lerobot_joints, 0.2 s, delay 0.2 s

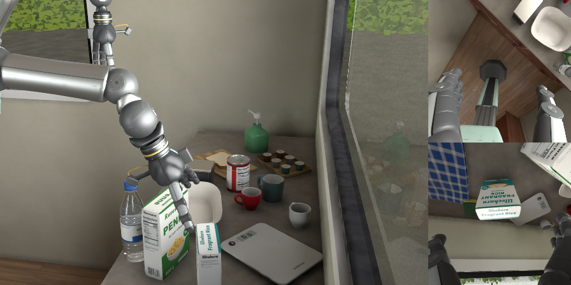R joints -17 111 -4 62 -51 26 11, 494 -797 1209, 41 -15 -90, 34 94 0, 126, tips 0 -99 129, 23 96 133, 0 96 133, -23 96 133. L joints 151 -10 -124 79 -54 67 -87, 476 -97 1388, 0 0 -100, 0 -100 0, 126, tips 0 76 145, 23 -74 147, 0 -74 147, -23 -74 147. Torso joints 888. Camera 172 -1620 1715, 39 84 -37, 91 -42 0
{"right_j1.pos": -17.2, "right_j2.pos": 111.0, "right_j3.pos": -3.8, "right_j4.pos": 62.2, "right_j5.pos": -50.7, "right_j6.pos": 26.0, "right_j7.pos": 10.6, "right_grip.pos": 100, "right_thumb_x.pos": 0.0, "right_thumb_y.pos": -98.7, "right_thumb_z.pos": 128.8, "right_index_x.pos": 23.0, "right_index_y.pos": 95.6, "right_index_z.pos": 132.7, "right_middle_x.pos": 0.0, "right_middle_y.pos": 95.6, "right_middle_z.pos": 132.7, "right_ring_x.pos": -23.0, "right_ring_y.pos": 95.6, "right_ring_z.pos": 132.7, "left_j1.pos": 150.9, "left_j2.pos": -10.4, "left_j3.pos": -123.7, "left_j4.pos": 79.0, "left_j5.pos": -54.0, "left_j6.pos": 66.9, "left_j7.pos": -86.8, "left_grip.pos": 100, "left_thumb_x.pos": 0.0, "left_thumb_y.pos": 75.7, "left_thumb_z.pos": 144.9, "left_index_x.pos": 23.0, "left_index_y.pos": -74.1, "left_index_z.pos": 146.5, "left_middle_x.pos": 0.0, "left_middle_y.pos": -74.1, "left_middle_z.pos": 146.5, "left_ring_x.pos": -23.0, "left_ring_y.pos": -74.1, "left_ring_z.pos": 146.5, "t1.pos": 887.9}

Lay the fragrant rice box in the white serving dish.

{"right_j1.pos": -22.7, "right_j2.pos": 110.1, "right_j3.pos": -1.6, "right_j4.pos": 61.0, "right_j5.pos": -47.2, "right_j6.pos": 26.0, "right_j7.pos": 11.8, "right_grip.pos": 100, "right_thumb_x.pos": 0.0, "right_thumb_y.pos": -92.7, "right_thumb_z.pos": 133.8, "right_index_x.pos": 23.0, "right_index_y.pos": 90.6, "right_index_z.pos": 135.7, "right_middle_x.pos": 0.0, "right_middle_y.pos": 90.6, "right_middle_z.pos": 135.7, "right_ring_x.pos": -23.0, "right_ring_y.pos": 90.6, "right_ring_z.pos": 135.7, "left_j1.pos": 150.8, "left_j2.pos": -10.5, "left_j3.pos": -123.8, "left_j4.pos": 78.8, "left_j5.pos": -54.0, "left_j6.pos": 66.9, "left_j7.pos": -86.9, "left_grip.pos": 100, "left_thumb_x.pos": 0.0, "left_thumb_y.pos": 75.7, "left_thumb_z.pos": 144.9, "left_index_x.pos": 23.0, "left_index_y.pos": -74.1, "left_index_z.pos": 146.5, "left_middle_x.pos": 0.0, "left_middle_y.pos": -74.1, "left_middle_z.pos": 146.5, "left_ring_x.pos": -23.0, "left_ring_y.pos": -74.1, "left_ring_z.pos": 146.5, "t1.pos": 887.9}
